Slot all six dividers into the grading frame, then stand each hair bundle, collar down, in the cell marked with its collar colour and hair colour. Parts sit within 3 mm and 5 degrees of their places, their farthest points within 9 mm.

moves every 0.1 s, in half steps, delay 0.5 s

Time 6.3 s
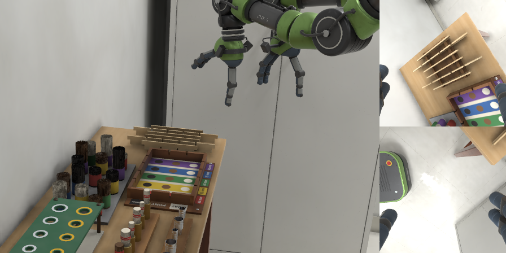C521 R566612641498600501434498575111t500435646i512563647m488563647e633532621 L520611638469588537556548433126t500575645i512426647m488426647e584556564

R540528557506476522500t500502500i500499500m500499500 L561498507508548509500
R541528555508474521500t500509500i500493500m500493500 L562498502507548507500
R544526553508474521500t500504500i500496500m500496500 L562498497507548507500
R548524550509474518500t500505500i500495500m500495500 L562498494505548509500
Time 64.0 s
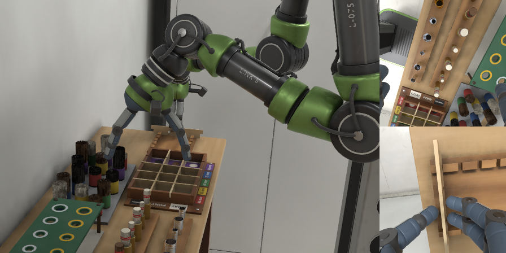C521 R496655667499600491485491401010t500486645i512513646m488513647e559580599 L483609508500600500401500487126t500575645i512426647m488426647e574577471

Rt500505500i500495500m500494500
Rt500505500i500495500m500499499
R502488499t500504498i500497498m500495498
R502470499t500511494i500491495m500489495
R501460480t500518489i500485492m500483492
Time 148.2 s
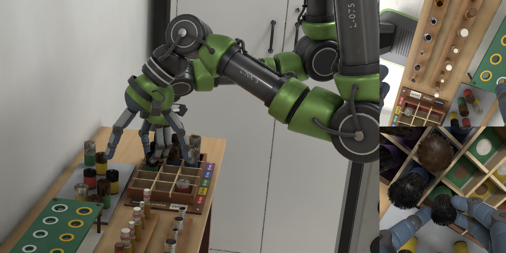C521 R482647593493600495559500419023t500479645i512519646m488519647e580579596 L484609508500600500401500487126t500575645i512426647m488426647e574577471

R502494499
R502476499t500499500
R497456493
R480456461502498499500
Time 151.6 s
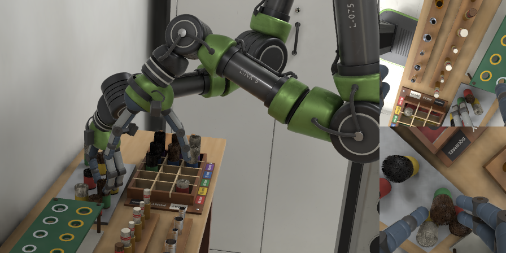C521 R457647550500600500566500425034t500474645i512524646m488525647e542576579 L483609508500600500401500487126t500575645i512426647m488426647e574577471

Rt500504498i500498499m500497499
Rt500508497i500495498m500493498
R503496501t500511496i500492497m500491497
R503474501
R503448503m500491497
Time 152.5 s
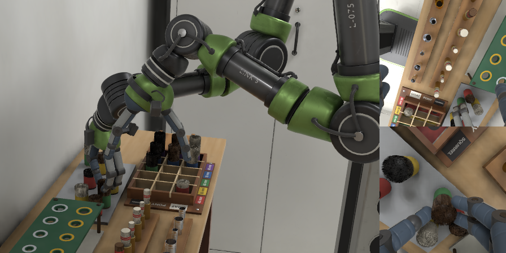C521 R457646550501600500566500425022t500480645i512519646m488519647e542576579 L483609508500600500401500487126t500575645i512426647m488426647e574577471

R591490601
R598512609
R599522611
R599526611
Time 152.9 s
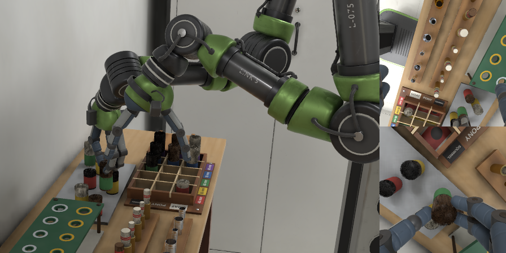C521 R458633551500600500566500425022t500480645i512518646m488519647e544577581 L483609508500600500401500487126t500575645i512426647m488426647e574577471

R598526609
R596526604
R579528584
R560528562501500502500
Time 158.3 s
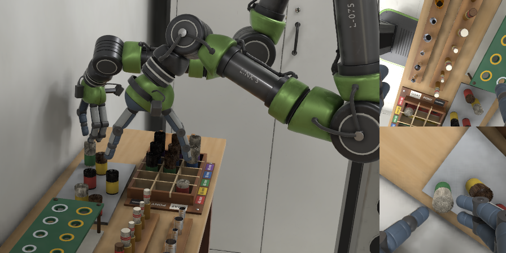C521 R440640605495600496560500420034t500474645i512525647m488525647e540577593 L484609508500600500401500487126t500575645i512426647m488426647e574577471

hold
hold
hold
Rt500504500i500495500m500495500
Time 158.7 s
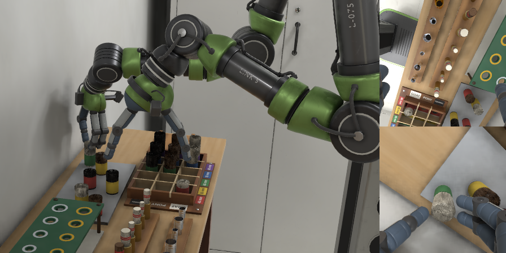C521 R440646605495600496560500420034t500474645i512525647m488525647e539577593 L483609508500600500401500487126t500575645i512426647m488426647e574577471

hold
Ri500495500m500495500
Rt500504500i500495500m500495500
Ri500495500m500495500
Rt500499500i500499500m500499500
Rt500503499i500497499m500497499
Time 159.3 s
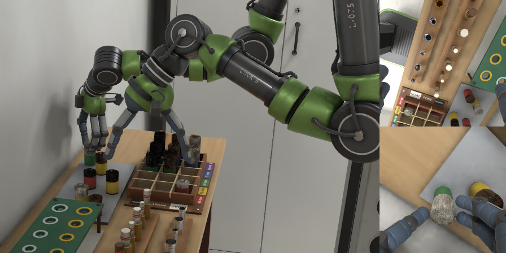C521 R440647605495600496560500420030t500476645i512523647m488523647e539576593 L483609508500600500401500487126t500575645i512426647m488426647e574577471

Rt500508498i500495498m500494498
Rt500511496i500493497m500492497
hold
R502488499t500510497i500492498m500491497
R503468501
R516444498
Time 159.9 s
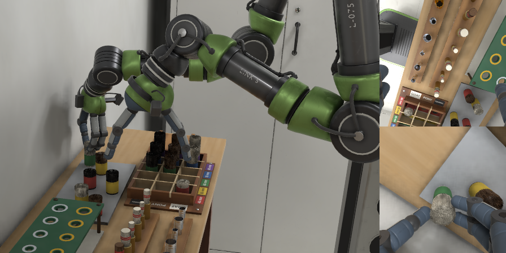C521 R440647605495600496560500420023t500478645i512518647m488518647e539576593 L483609508500600500401500487126t500575645i512426647m488426647e574577471

R539428491500502500500i500492497
R570430482
R598444475500504500500
R618460472500504500500
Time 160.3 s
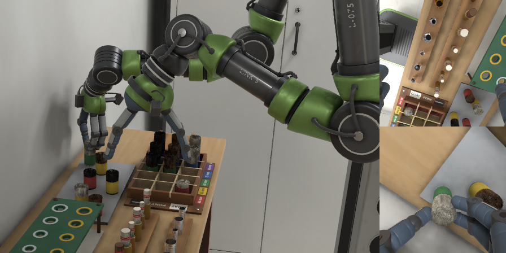C521 R440646605495600496560500420022t500480645i512518646m488518647e539577593 L483609508500600500401500487126t500575645i512426647m488426647e574577471

R628470470500506500500
R630474469
R632474468499506498500
R630474469
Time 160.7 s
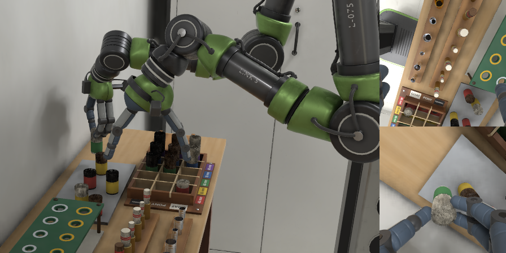C521 R449634603494600496559500419022t500480645i512518646m488518647e549579593 L483609508500600500401500487126t500575645i512426647m488426647e574577471

R630474469499506498500
R632480468
R632486468500506500500
R622508470
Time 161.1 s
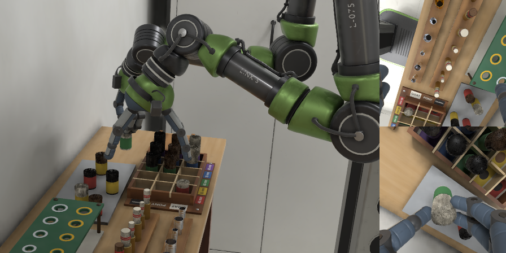C521 R467630599494600497557501418022t500480645i512518646m488518647e564580593 L484609508500600500401500487126t500575645i512426647m488426647e574577471

R604542475499504498500
R575566483
R546572490497502499500
R522558495
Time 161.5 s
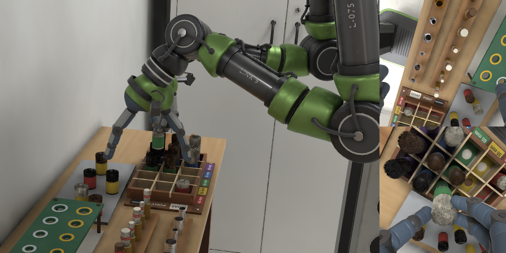C521 R488627594494600497554501416022t500480645i512518646m488518647e583579596 L483609508500600500401500487126t500575645i512426647m488426647e574577471

R508534499
R502516499
hold
hold
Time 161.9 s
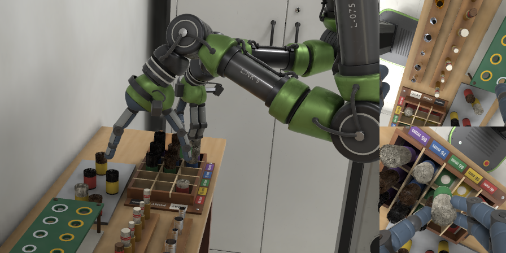C521 R504634590494600497552500415022t500480645i512518646m488518647e598574604 L484609508500600500401500487126t500575645i512426647m488426647e574577471

hold
R502498499
hold
R502508499
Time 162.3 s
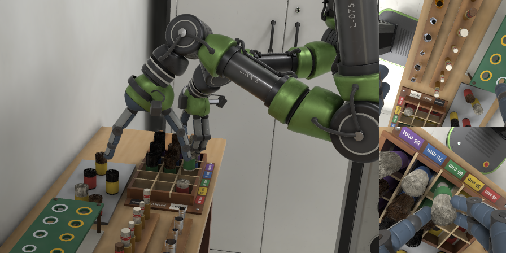C521 R505639589494600496552500415022t500480645i512518646m488518647e599574605 L484609508500600500401500487126t500575645i512426647m488426647e574577471

R500528500
R500540500
R500542500
R502534499
R502524499
R502516499
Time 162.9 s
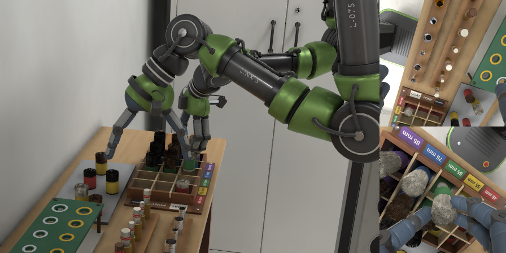C521 R505640589494600496552500415022t500480645i512518646m488518647e599574605 L484609508500600500401500487126t500575645i512426647m488426647e574577471

hold
hold
hold
Rt500507498i500494499m500493498
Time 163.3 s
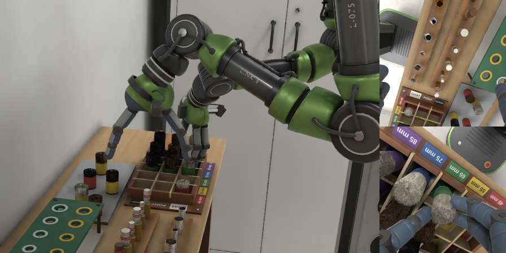C521 R505645589494600496552500415022t500480645i512518646m488518647e598574604 L484609508500600500401500487126t500575645i512426647m488426647e574577471

Rt500503499i500498499m500498499
Rt500499500i500501500m500501500
Rt500498500i500502500m500502500
Rt500497500i500503500m500503500
Rt500496500i500504500m500504500
Rt500497500
Rt500499500i500503500m500503500
R500496500i500502500m500502500
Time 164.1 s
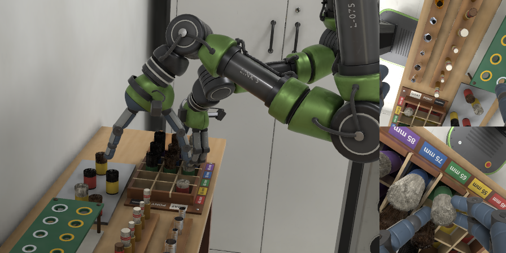C521 R505647589494600496552500415024t500478645i512519646m488519647e597574604 L484609508500600500401500487126t500575645i512426647m488426647e574577471

R500474500i500502500
R495454498t500499500
R463452483502498499500
R427468465501496497500
R393486448503494497500
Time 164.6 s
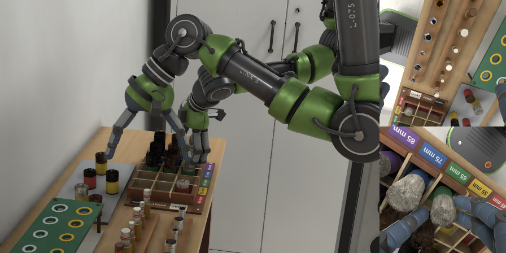C521 R505648589494600496552500415032t500474645i512523646m488524647e597574604 L484609508500600500401500487126t500575645i512426647m488426647e574577471

R377498442502494495500
R369504438505494496500
R369506438503492497500
R372506440503492497500
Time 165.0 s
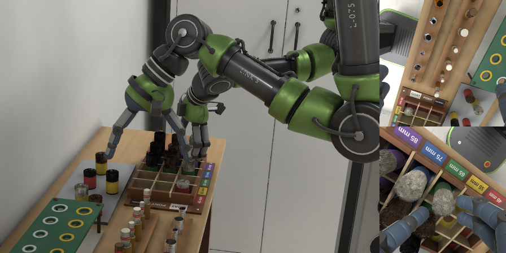C521 R504642589494600496552500415034t500474645i512525646m488525647e597575604 L484609508500600500401500487126t500575645i512426647m488426647e574577471

R380504443503494497500
R396502451503494497500
R420502461
R452500476
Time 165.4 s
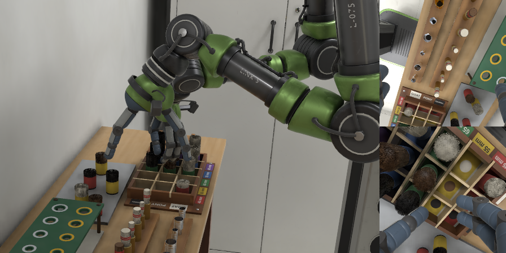C521 R486641580497600498555500417034t500474645i512525646m488525647e578580598 L484609508500600500401500487126t500575645i512426647m488426647e574577471

R478498487
R494498496
hold
hold
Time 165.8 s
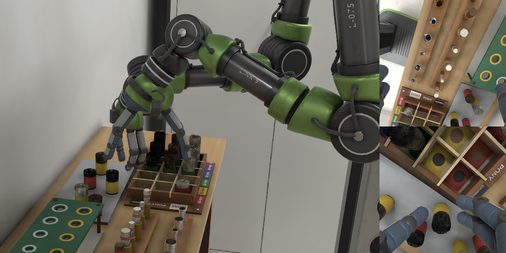C521 R466642571499600500558500419034t500474645i512525646m488525647e556580589 L483609508500600500401500487126t500575645i512426647m488426647e574577471

hold
R503514501
R503526501
R504536500
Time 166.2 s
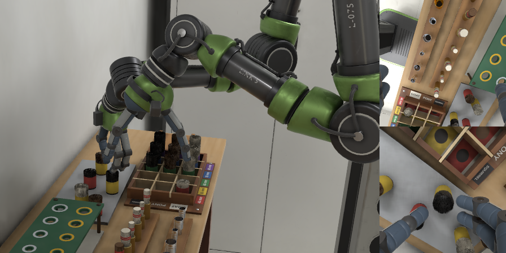C521 R459642568500600500559500419034t500474645i512525646m488525647e549579586 L483609508500600500401500487126t500575645i512426647m488426647e574577471

R503534501
R504524500
hold
R502504499
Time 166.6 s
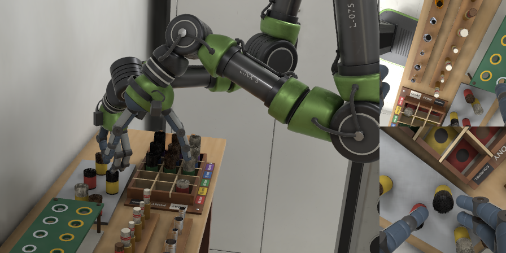C521 R459644568500600500559500419034t500474645i512525646m488525647e549579586 L483609508500600500401500487126t500575645i512426647m488426647e574577471

hold
hold
hold
Rt500504500i500495500m500495500
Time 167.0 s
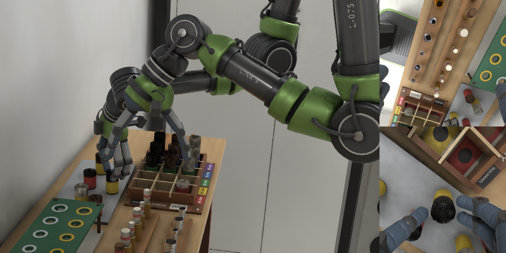C521 R459649568500600500559500419034t500474645i512525646m488525647e549579586 L483609508500600500401500487126t500575645i512426647m488426647e574577471

hold
Rt500504500m500495500
Rt500504500i500495500m500495500
Rt500504500i500495500m500495500
Rt500499500i500495500m500499500
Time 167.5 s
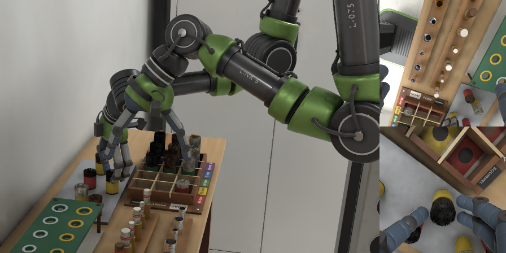C521 R459649568500600500559500419034t500474645i512525646m488525647e549579586 L483609508500600500401500487126t500575645i512426647m488426647e574577471

Rt500503499i500498499m500497499
Rt500508498i500496498m500494498
Rt500510497i500495498m500493498
hold
R503488501t500509497i500493498m500492497
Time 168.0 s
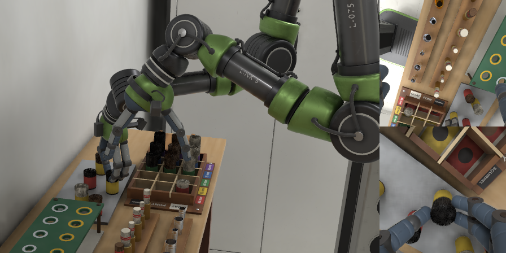C521 R459649568500600500559500419024t500478645i512519647m488519647e549579586 L483609508500600500401500487126t500575645i512426647m488426647e574577471

R503468501
R517452510m500491497
R544448528
R573462546t500510497i500492497
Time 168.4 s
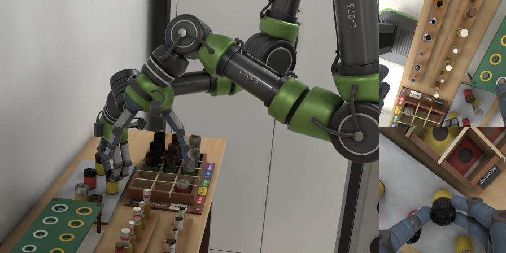C521 R459649568500600500559500419022t500479645i512518646m488518647e549579586 L483609508500600500401500487126t500575645i512426647m488426647e574577471

R594480561
R596494562
R584502552
R558502537
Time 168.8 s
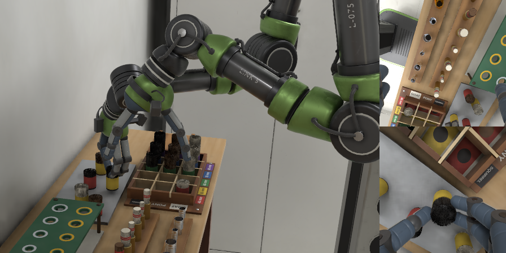C521 R460645568499600500559500419022t500480645i512518646m488518647e550579586 L483609508500600500401500487126t500575645i512426647m488426647e574577471

R532502520
hold
hold
hold
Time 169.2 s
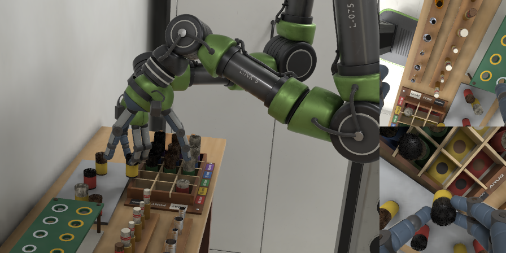C521 R474641577499600500559500419022t500480645i512518646m488518647e567580594 L484609508500600500401500487126t500575645i512426647m488426647e574577471

hold
R503518501
R503534501
R502544499
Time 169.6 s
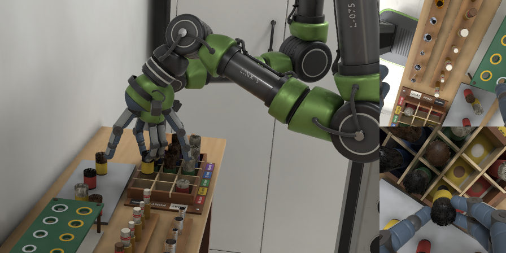C521 R479641581499600500559500419022t500480645i512518646m488518647e571580595 L484609508500600500401500487126t500575645i512426647m488426647e574577471

R502538499
R502528499
R502520499
R502512499
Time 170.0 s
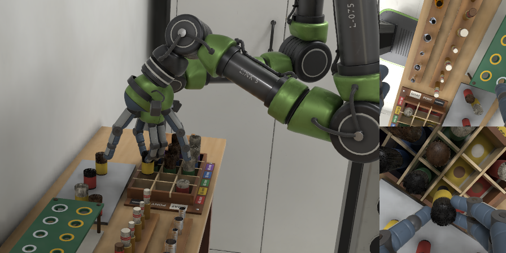C521 R479643581500600500559500419022t500480645i512518646m488518647e571580595 L483609508500600500401500487126t500575645i512426647m488426647e574577471

hold
hold
hold
Rt500505499i500496499m500496499
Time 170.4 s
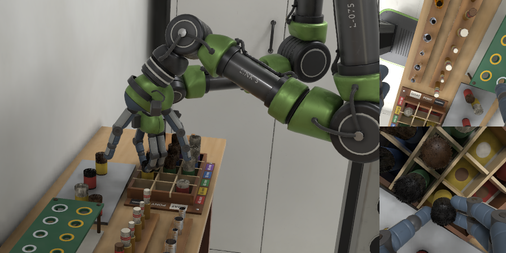C521 R480649581500600500559500419022t500480645i512518646m488518647e571580595 L483609508500600500401500487126t500575645i512426647m488426647e574577471

Rt500501500i500500501m500500501
Rt500499500i500502500m500502500
Rt500497500i500503500m500503500
Rt500496499i500504499m500504499
Rt500497500
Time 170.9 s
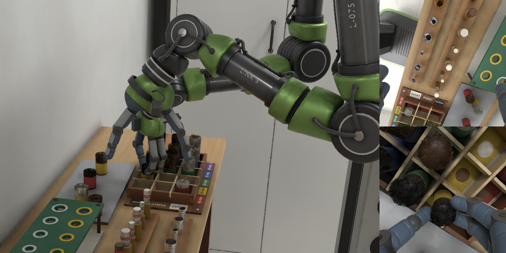C521 R479650581499600500559500419022t500479645i512518646m488518647e571580595 L484609508500600500401500487126t500575645i512426647m488426647e574577471

Ri500503500m500504500
hold
R503486501i500502500
R503466501i500502500
R483454496
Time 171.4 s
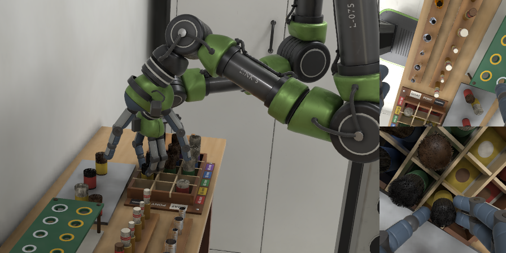C521 R480650581500600500559500419031t500475645i512522646m488522646e571580595 L483609508500600500401500487126t500575645i512426647m488426647e574577471

R450456488
R413468481
R386482475
R377492472
R374496471
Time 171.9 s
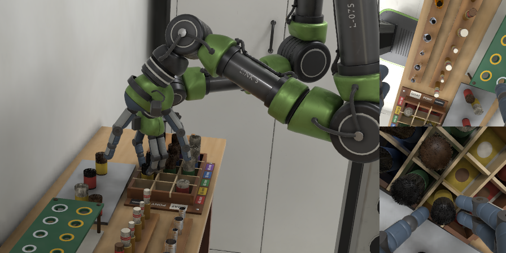C521 R480647581500600500559500419033t500474645i512525646m488525647e571580595 L483609508500600500401500487126t500575645i512426647m488426647e574577471

R388498474
R407498479
R438498486
hold
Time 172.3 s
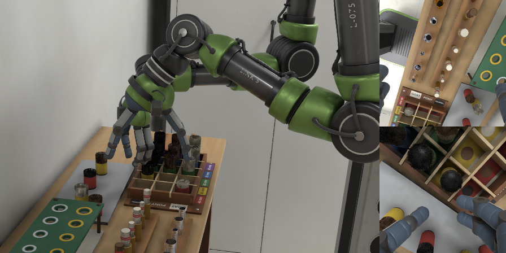C521 R466643578500600500559500419034t500474645i512525646m488525647e556580590 L484609508500600500401500487126t500575645i512426647m488426647e574577471

hold
hold
hold
R502516499
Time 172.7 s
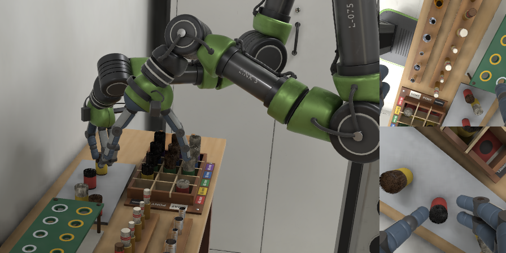C521 R449643574500600500559500419034t500474645i512525646m488525647e542577586 L483609508500600500401500487126t500575645i512426647m488426647e574577471

R502534499
R502546499
R503546501
R503532501
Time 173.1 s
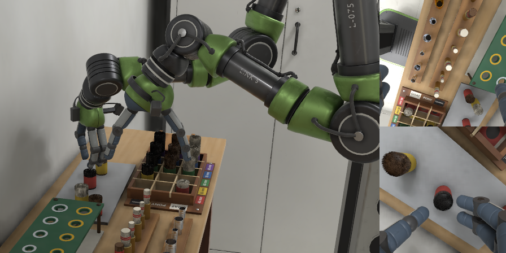C521 R445643573500600500559500419034t500474645i512525646m488525647e538576584 L484609508500600500401500487126t500575645i512426647m488426647e574577471

hold
hold
hold
hold
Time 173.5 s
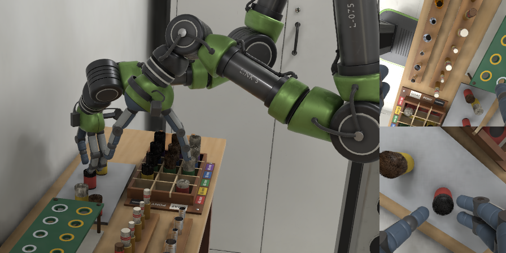C521 R445647573500600500559500419034t500474645i512525646m488525647e537575584 L483609508500600500401500487126t500575645i512426647m488426647e574577471

Rt500504500i500496500m500495500
hold
Rt500504500m500495500
Rt500504500i500496500m500495500
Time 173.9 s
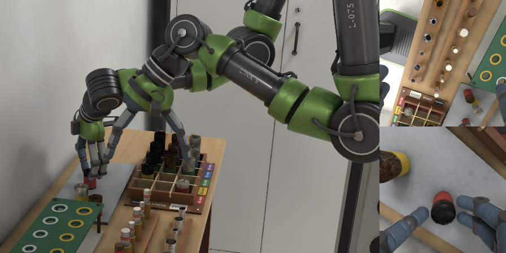C521 R445651573500600500559500419034t500474645i512525646m488525647e536575584 L483609508500600500401500487126t500575645i512426647m488426647e574577471

Rt500499500i500496500m500498500
Rt500499500m500500499
Ri500496500
Ri500496500
Rt500503499i500499500m500497500
Rt500507498i500498499m500495499
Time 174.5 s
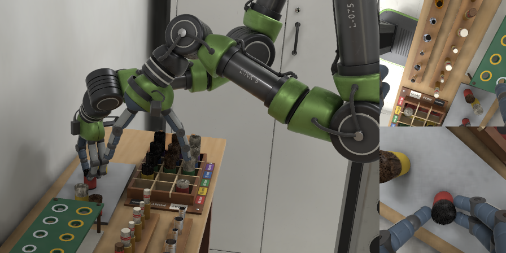C521 R445651573500600500559500419025t500478645i512521646m488520647e536575584 L483609508500600500401500487126t500575645i512426647m488426647e574577471

R506492500t500506498m500496499
R514480498i500497499m500496499
R539470495t500506498i500496498m500495498
R569466494i500495498m500494498
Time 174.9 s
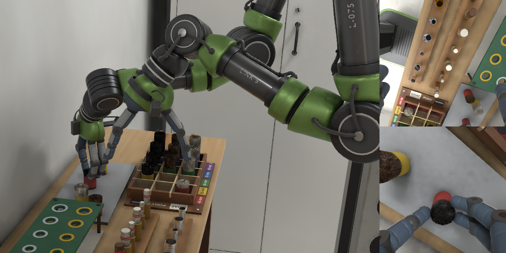C521 R445651573500600500559500419025t500477646i512518646m488520646e536575584 L483609508500600500401500487126t500575645i512426647m488426647e574577471

R598468491
R614468488t500506498m500494498
R618468487t500508498i500494498m500493498
R615470486i500493498m500492498
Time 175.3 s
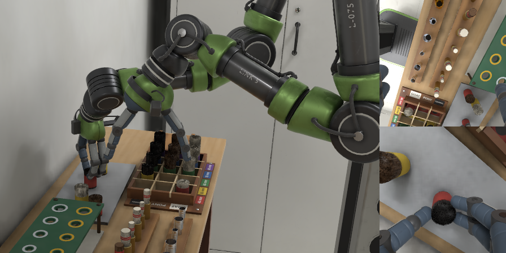C521 R446649573499600500559500419023t500479645i512518646m488519646e538576584 L483609508500600500401500487126t500575645i512426647m488426647e574577471

R599482488t500509498
R574500492m500491498
R548512496t500509497
Rt500506498i500496499m500494498
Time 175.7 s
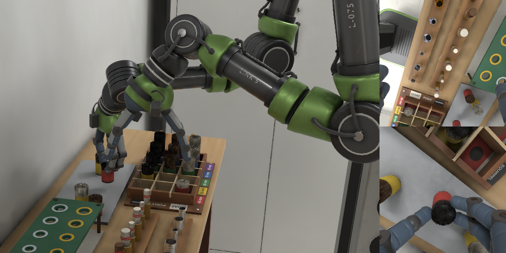C521 R458645571499600500559500419022t500479645i512518646m488519646e550579587 L483609508500600500401500487126t500575645i512426647m488426647e574577471

R510506498
hold
hold
hold
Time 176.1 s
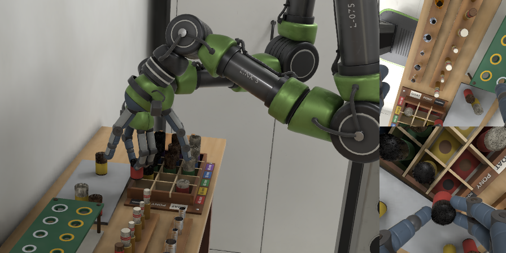C521 R476642569499600500559501419022t500479645i512517646m488518646e565580593 L484609508500600500401500487126t500575645i512426647m488426647e574577471

R502518499
R500536500
R500544500
R502540499
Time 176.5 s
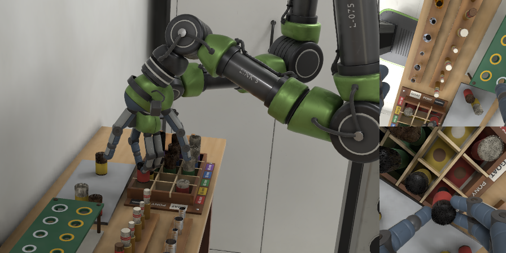C521 R478643569500600500559500419022t500479645i512518646m488519646e566580593 L483609508500600500401500487126t500575645i512426647m488426647e574577471

R502528499
R503520501
hold
R503506501
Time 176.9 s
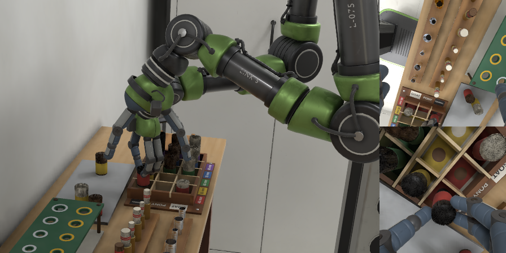C521 R478647569500600500559500419022t500479645i512518646m488519646e565580593 L483609508500600500401500487126t500575645i512426647m488426647e574577471

hold
hold
Ri500494498m500493498
Rt500508498m500492498
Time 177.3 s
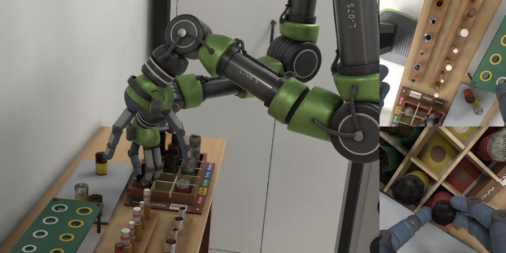C521 R478652569500600500559500419022t500479645i512518646m488519646e564580592 L483609508500600500401500487126t500575645i512426647m488426647e574577471

Rt500504499i500497499m500496499
Rt500501500i500501500m500501500
Rt500498500i500502500m500502500
Rt500497500i500503500m500503500
Rt500496500i500504500m500504500
Rm500503500
